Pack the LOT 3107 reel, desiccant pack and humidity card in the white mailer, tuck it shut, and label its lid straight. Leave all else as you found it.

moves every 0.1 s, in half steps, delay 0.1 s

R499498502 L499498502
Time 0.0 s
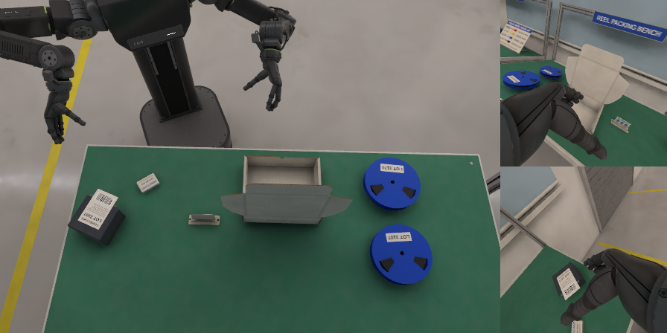C566 R368731380553551432416542465081t513490603i518589604m503590605r489590602l476588586e296697444 L500738413439551440430502572081t513510603i518411604m503411605r489410602l476412586e522766513

R499496502 L499494502
R499486502e500486500 L499486502e500488500
R499472502e500472500 L499472502e500474500
R499456502e500458500 L499458502e500458500
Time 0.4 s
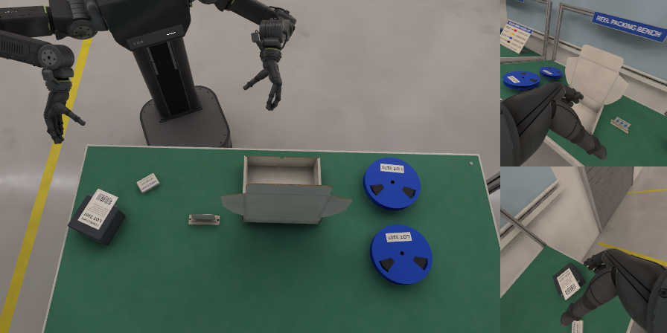C566 R368730380553551432416542466081t513490603i518589604m503590605r489590602l476588586e296696444 L500737413439551440430502572081t513510603i518411604m503411605r489410602l476412586e523765513

R499444504e502448501 L499444504e501450496
R499438504e501444503 L499438504e502444494
R499438502e501444503 L499438502e502444494
R499446502e500448500 L499446502e501448498
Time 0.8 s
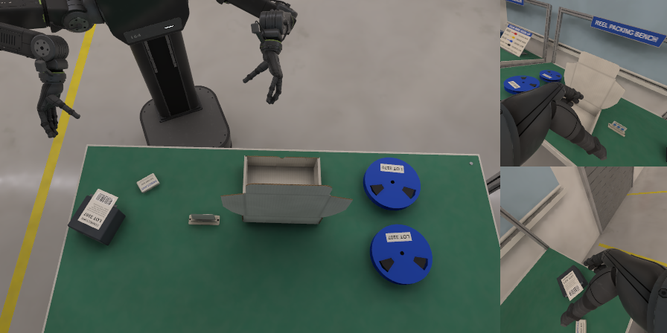C566 R368720380553551432416542466081t513490603i518589604m503590605r489590602l476588586e296688444 L500727413439551440430502572081t513510603i518411604m503411605r489410602l476412586e523757513

R499450502e501448498 L499450502e500450500
R499450502e500448500 L499450502e499450502
R499448502e500448500 L499446502e500448500
R499446502e500448500 L499446502e501448498
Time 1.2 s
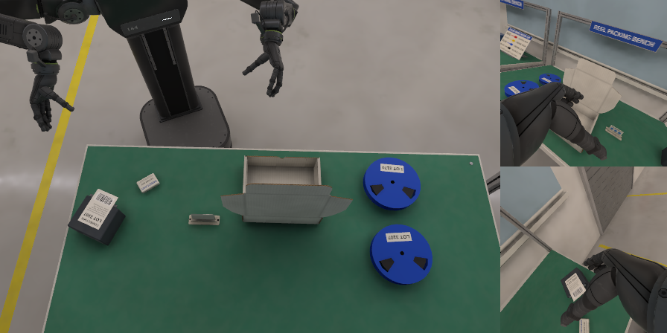C566 R368710380553551432416542465081t513490603i518589604m503590605r489590602l476588586e296677444 L500717413439551440430502572081t513510603i518411604m503411605r489410602l476412586e523746513

R499450502e500450500 L499450502e500450500
R499450502e500450500 L499452502e498452499
R499450504e500448500 L499450502e498452499
R499448504e500448500 L499448504e498450499
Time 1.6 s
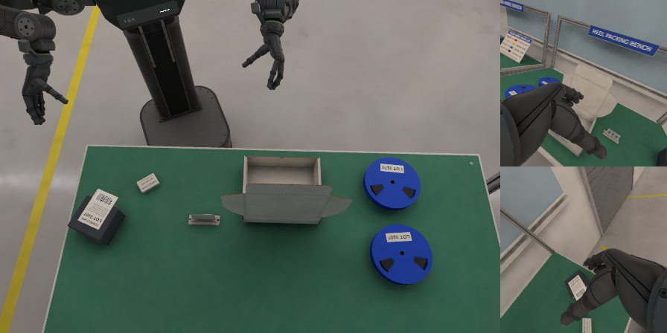C566 R368701380553551432416542465081t513490603i518589604m503590605r489590602l476588586e296668444 L500709413439551440430502572081t513510603i518411604m503411605r489410602l476412586e523737512

R499446504e500446500 L499446504e500448500
R499446502e501448498 L499448504e500448500
R499452502e501450498 L499452502e499452502
R499466502e501458496 L499466502e496460505
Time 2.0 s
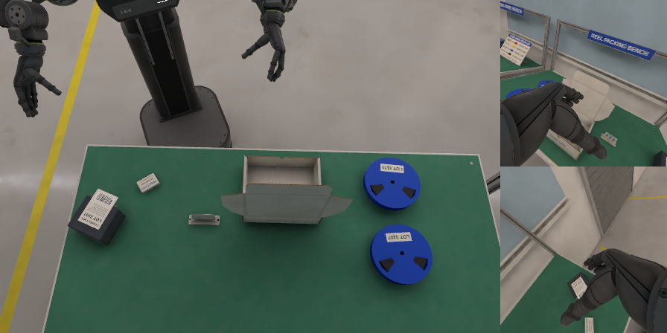C566 R368693380553551432416542466081t513490603i518589604m503590605r489590602l476588586e296662444 L500701413439551440430502572081t513510603i518411604m503411605r489410602l476412586e523730513

R499482502e501472498 L499480502e496476505
hold
hold
hold
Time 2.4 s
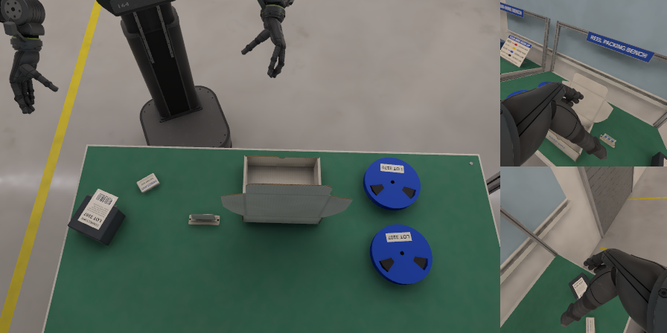C566 R368690380553551432416542466081t513490603i518589604m503590605r489590602l476588586e296656444 L500698413439551440430502572081t513510603i518411604m503411605r489410602l476412586e522725513

hold
B502503498
B505510495
B510517491
B514525487
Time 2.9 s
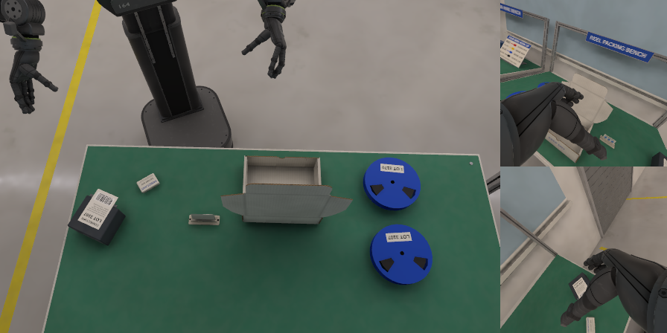C566 R368691380553551432416543466081t513490603i518589604m503590605r489590602l476588586e297656444 L501697412439552440431502572081t513510603i518411604m503411605r489410602l476412586e524725512

B518532484
B521539480
B525544477
B529549474
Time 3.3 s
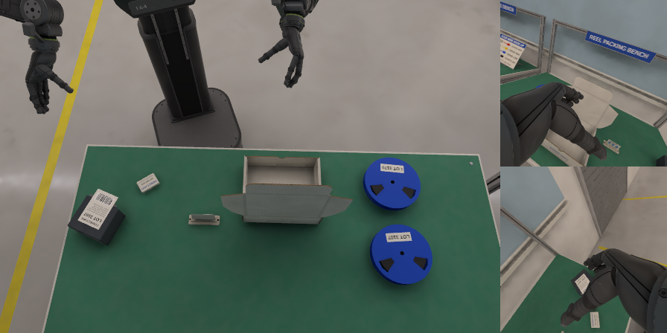C566 R379690379549551429414542471081t513490603i518589604m503590605r489590602l476588586e309656447 L513698404436551443435502576081t513510603i518411604m503411605r489410602l476412586e538725505

B531553472
B533557470
L504500501 B535560468
B537563467
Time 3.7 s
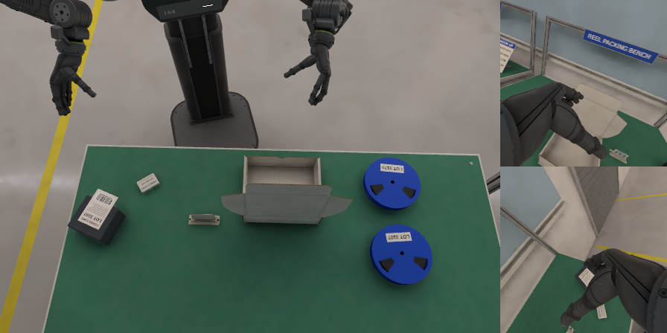C566 R395690376542551425412542479081t513490603i518589604m503590605r489590602l476588586e335656451 L531697389430551450442502582081t513510603i518411604m503411605r489410602l476412586e569725484

B537564467
B537563467
B536562467
B535560468
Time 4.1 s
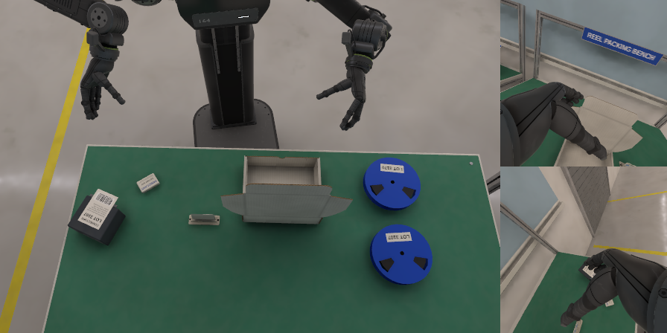C566 R411690372536551422410542487081t513490603i518589604m503590605r489590602l476588586e353656452 L548698373426551456450502586081t513510603i518411604m503411605r489410602l476412586e589725468

B533558469
B531554471
B529550474
B526544477
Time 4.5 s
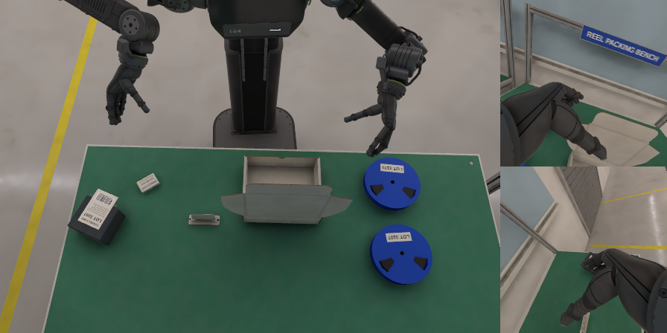C566 R426690367528551419409542495081t513490603i518589604m503590605r489590602l476588586e376656452 L562698356423551463457502591081t513510603i518411604m503411605r489410602l476412586e612725446

B522539480
B518532483
B514526486
B510518490
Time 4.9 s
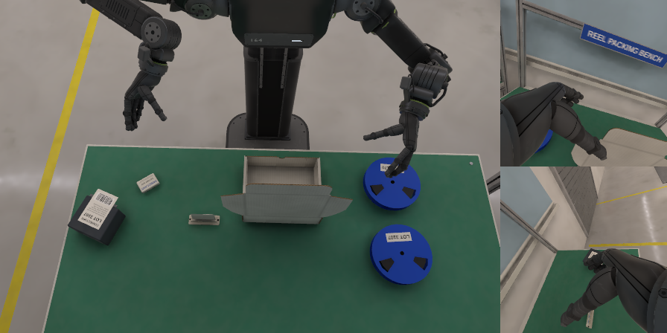C566 R435690363524551417409542500081t513490603i518589604m503590605r489590602l476588586e391656450 L571698344421551467463501593081t513510603i518411604m503411605r489410602l476412586e627725430

B506511495
hold
hold
hold
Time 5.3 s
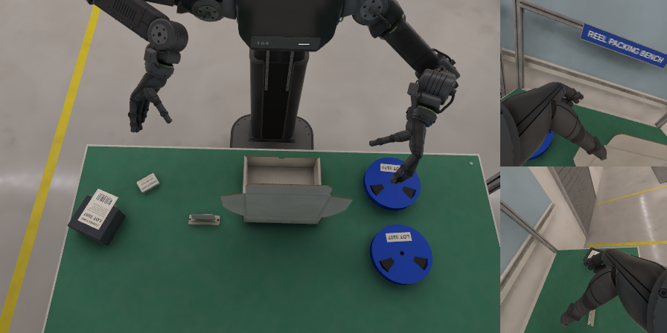C566 R437690362523551417409542501081t513490603i518589604m503590605r489590602l476588586e396656450 L573698341420551468464502593081t513510603i518411604m503411605r489410602l476412586e632725425

hold
hold
hold
hold
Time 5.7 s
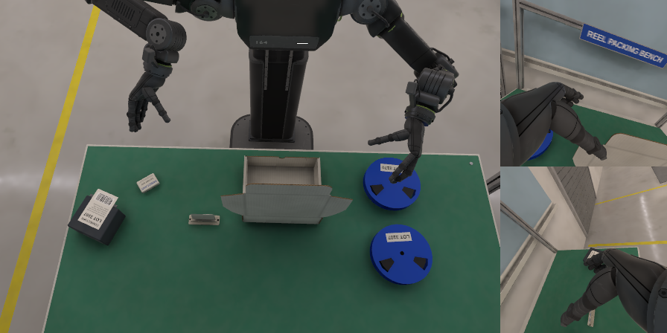C566 R437690362523551417409542501081t513490603i518589604m503590605r489590602l476588586e396656449 L572697342420551468464502593081t513510603i518411604m503411605r489410602l476412586e631725425

hold
hold
hold
Ri499500500m500489500r500496501
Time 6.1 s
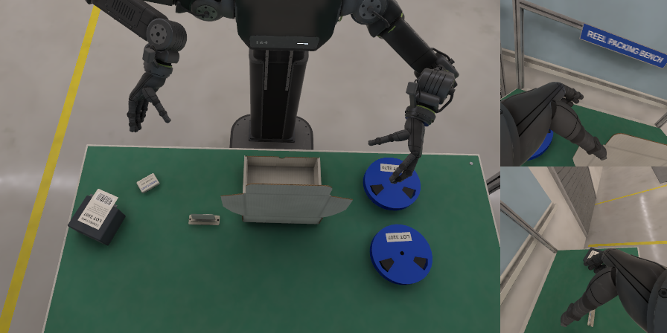C566 R437690362523551417409542501081t513490603i518589604m503590605r489590602l476588586e396656449 L572697342420551468464502593081t513510603i518411604m503411605r489410602l476412586e631725425

Ri497500500m500467492r500476499l501487505
Ri496500500m501452473r501449481l504461502
Ri496500500m502461461r502451459l506447481
Rm502481467r503472456l505461461
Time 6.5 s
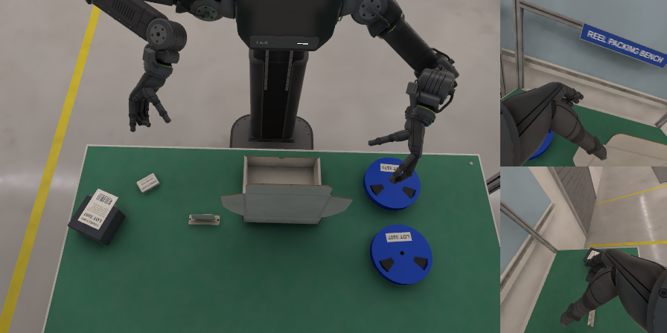C566 R437690362523551417409542501066t513490603i514589604m504547589r488549593l478560591e396656449 L572697341420551468464502593081t513510603i518411604m503411605r489410602l476412586e631725425

Rr502493472l503484465
Rm500499494r500500490l501499483
Rl500501494
R500502500499502496500t500503501i500498501 L500508500495500503500t500496501i500504501m500504500r500505500l500503502
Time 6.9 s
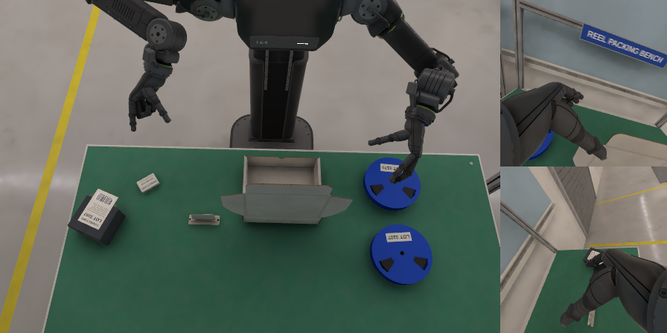C566 R437690362523551417409542501061t513489603i513589604m505537563r492534556l482532553e396656449 L572697342420551468464502593081t513510603i518411604m503411605r489410602l476412586e631725425

R497512497501504485500e496504505 L501528498487496506500t500490501i500510501m500510500r500510500l500507504
R492528491500510468500e496510507 L506556496477494512500t500489501i500512501m500512500r500512500l500509504
R488544486502516448500e491518514 L519584494471490518500t500487500i500512500m500512500r500512500l501510504
R485556482503522434500e486532517 L536606493469486524500t500489500i500511500m500512500r500512500l501509503
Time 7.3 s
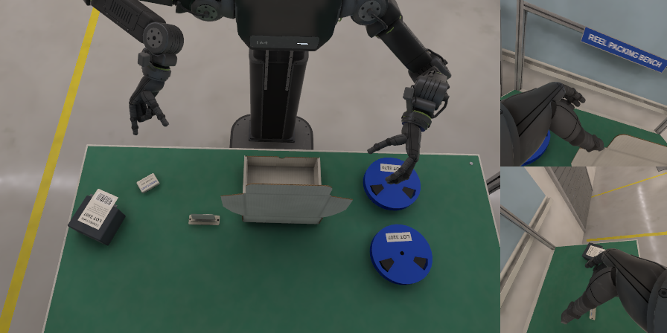C566 R436694360527547416417556505057t513492604i513587605m505537563r492534556l482533550e395658450 L573705340418543461461509592062t513498605i518424606m503423605r490423602l477422590e627734433

R483562482506524424500e481564513 L557616493475484525500t500497500i500501500m500501500r500506500l500505501
R483564482507526420500e474610508 L573616494483482526500t500487499i500507499m500505499r500505500l500505500
R483564482512526418500e475658498 L586612494491484527500t500497500i500503500m500504500l500503500
R484562484516526419500e489670494 L592606494498484527500t500490499i500505500m500504500
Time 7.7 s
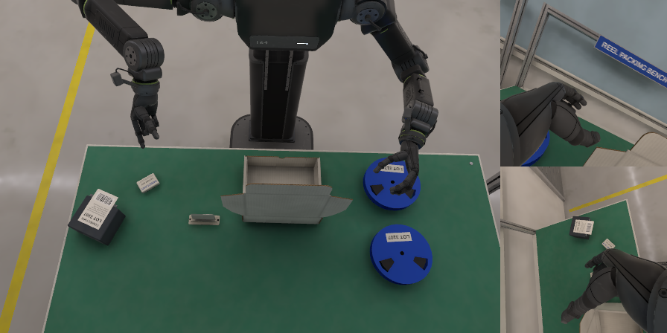C566 R434704357533538413448584516057t513492604i513587605m505537563r492534556l482533550e392667452 L582722338417526451453514587046t513489604i518431605m503429605r490430602l477429592e622742447

R483560488518526420500e499638504 L596602496506484527500t500502500i500500501m500502500
R484556491519526422500e508604507 L604598496512482527500i500499500e524478523
R485554495523526421500e511582510 L608596497518482529500e494510513
R484550497525526422500e515576507 L606590497522482530500e473522504
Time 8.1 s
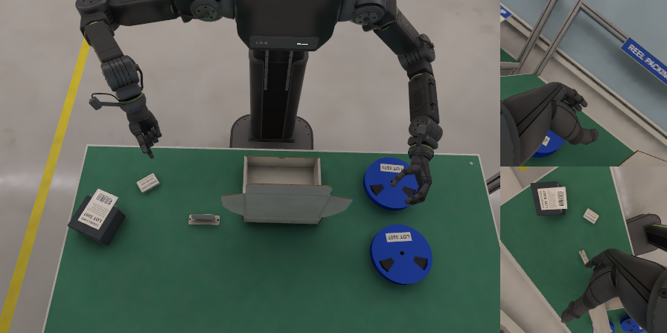C566 R431714354536531412496595531057t513492604i513587605m505537563r492534556l482533550e391693452 L599739337419515444443502582043t513488604i518432606m503432605r490431602l477430592e627738455

R483552501527528423500e516572507 L599588499526484531500t500501500e478520495
R480550502527528425500e515558511 L591582498530484531500e495504488
R482550505529528425500 L583574498532484530500e513490485
R483548507529530425500 L575566497534484530500e525478483
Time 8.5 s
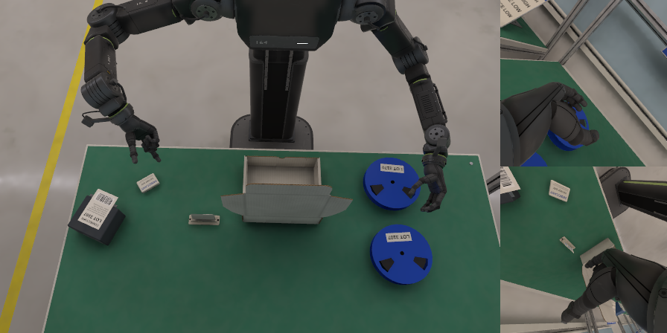C566 R428723354535528411544579543057t513492604i513587605m505537563r492534556l482533550e394705454 L616754336422509438438479575045t513489604i518432605m503432605r490431602l477430592e623741455

R482548509530530426500 L564558498534484530500
R482548511532530426500 L558552498535484528500
R481548513532532426500 L547548497536486526500
R480546515532532428500 L541544497536486526500
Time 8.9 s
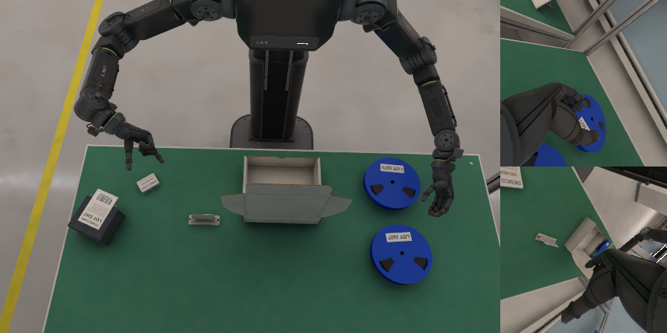C566 R425731355532530410580542543057t513492604i513587605m505537563r492534556l482533550e397715456 L627765335426509433438453563045t513489604i518431605m503432605r490431602l477430592e627737452

R480546517532534428500 L533538496538486527500
R480546517532534428500 L527536496538486527500
R479548518534536429500 L518532495538486527500
R479548518534538429500 L513530494538486527500
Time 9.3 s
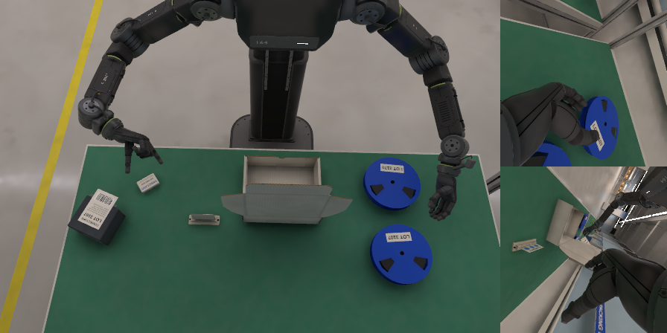C566 R421741358528535411596489526057t513492604i513587605m505537563r492534556l482533550e404727461 L633773334430512429444429543045t513489604i518431605m503432605r490431602l477430592e633730446

R477548520533538431500 L507528492538486527500
R478548522531538430500 L502528492538488527500
R478550522531540432500 L497526491538488527500
R478550522531542432500 L491526489538488527500
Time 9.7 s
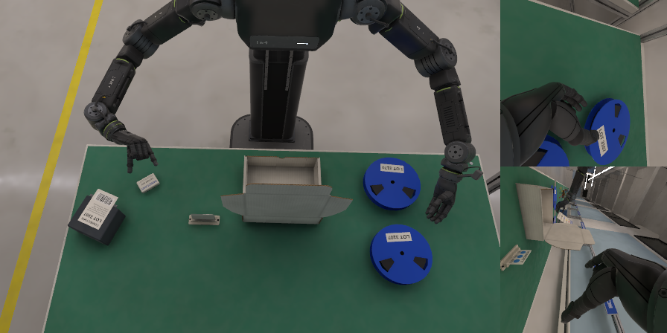C566 R417749361524542413585448498057t513492604i513587605m505537563r492534556l482533550e410734467 L634778332434517427455413521045t513489604i518431605m503432605r490431602l477430592e635727439

R478550522531542432500 L487526487538490527500
R476550522531542430500 L483526486538490527500
R478550522531542432500 L480526483538490527500
R479548520531544432500 L479526481536492526500
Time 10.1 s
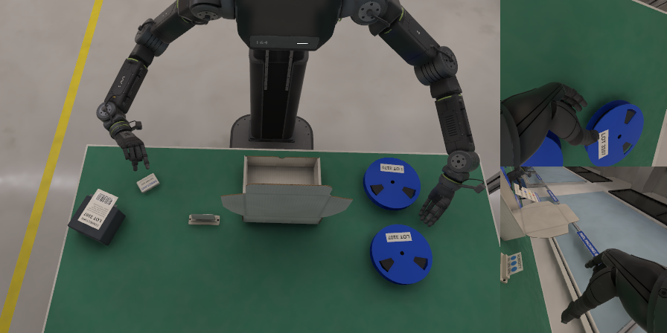C566 R413759364522550416553422467057t513492604i513587605m505537563r492534556l482533550e417739474 L631783329435522427470405498045t513489604i518431605m503432605r490432602l477430592e632727430

R479548520531544432500 L479526481532494525500
R479548520531544432500 L482520484525496519500
R481548519530544434500
R484546518532546435500 L494504498507498504500
